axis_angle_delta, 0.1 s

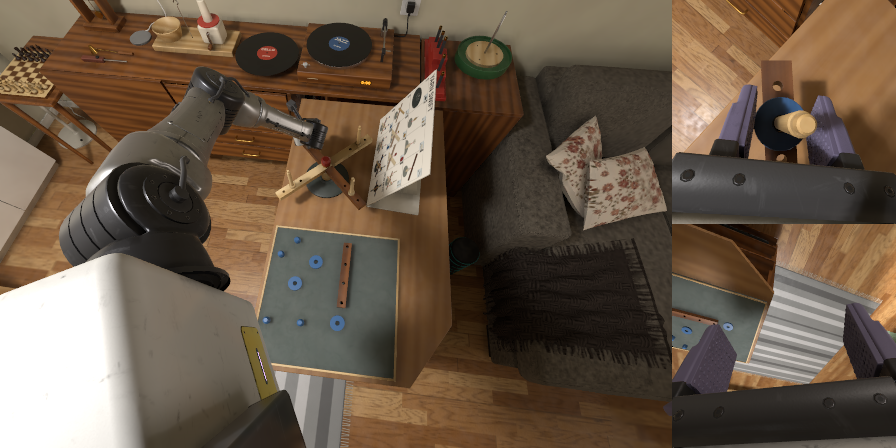R 545 -252 513, 0 0 -100, 0 -100 0, 94. L 348 723 128, -3 73 -68, 100 5 0, 44. Base. Head 66 68. Camera 183 52 907, 16 35 -92, 91 -41 0

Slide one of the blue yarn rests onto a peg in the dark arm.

right position: 0.0 0.0 0.0
left position: 0.0 0.0 0.0; gripper: 5.8
base: 0.0 0.0 0.0
head: -0.1 0.0
